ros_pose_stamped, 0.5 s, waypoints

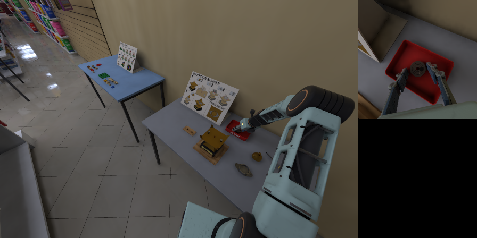R 700 -61 29, 40 15 -90, 34 -94 0, 60. Base. Camera -4 162 749, 66 23 -72, 34 -94 0
pose: {position: {x: 0.7000, y: -0.0607, z: 0.0288}, orientation: {x: -0.961, y: -0.167, z: -0.217, w: 0.038}}
gripper: {position: 0.0604}
base: {forward: 0.0000, left: 0.0000, turn_left: 0.000}

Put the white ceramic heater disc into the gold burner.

pose: {position: {x: 0.6943, y: -0.0628, z: 0.0588}, orientation: {x: -0.961, y: -0.167, z: -0.217, w: 0.038}}
gripper: {position: 0.0723}
base: {forward: -0.0001, left: 0.0000, turn_left: 0.000}
